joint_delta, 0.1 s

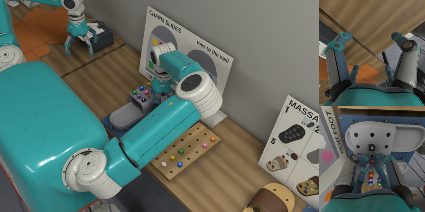R joints 115 36 -98 95 -66 71 116, 435 -47 105, 0 0 -100, -76 65 0, 12, tips 0 -13 123, 11 0 123, 0 13 124, -14 0 123. L joints 104 97 -87 128 -69 86 -36, 346 350 157, -1 0 -100, 6 -100 0, 109, tips 0 61 123, 61 0 123, 0 -61 123, -61 0 123. Torso joints 357. Base. Camera -151 -773 1075, 42 54 -73, 78 -62 -1

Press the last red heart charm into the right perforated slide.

R500499499501498497502488t500506498i493500497m501489495r508501496 L500500500500500500500499t500500500i500500500m500500500r500500500 B500500500
